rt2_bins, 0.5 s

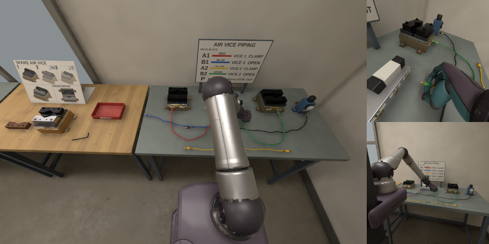R 642 -211 36, 39 2 -92, 5 -100 0, 2, tips 18 34 106, 19 56 108, 7 45 63, -10 43 56, -22 42 51. Base. Head 2 54. Camera 17 156 820, 59 2 -81, 3 -100 0

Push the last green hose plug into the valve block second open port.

0 129 128 124 128 128 124 255 128 126 129 128 130 129 128 128 128 128 128 128 128 128 128 128 128 128 128 128
